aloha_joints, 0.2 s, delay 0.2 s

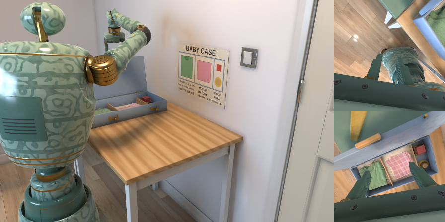R joints 125 25 -91 72 -116 117 -22, 605 -143 341, 15 8 -98, 51 -86 1, 84. L joints 104 57 -89 142 119 -102 100, 363 183 161, 9 -10 -99, -29 -95 7, 30. Torso joints 238. Base. Camera -946 -601 592, 93 9 -36, 10 -100 0
[1.808, 0.997, -1.546, 2.483, 2.084, -1.786, 1.751, 0.28, 2.175, 0.444, -1.586, 1.261, -2.023, 2.037, -0.377, 0.76, 0.238, 0.000, 0.000, 0.000]

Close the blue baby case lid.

[1.808, 0.997, -1.546, 2.483, 2.084, -1.785, 1.751, 0.28, 2.182, 0.305, -1.599, 1.072, -1.990, 2.037, -0.538, 0.76, 0.238, 0.000, 0.000, 0.000]
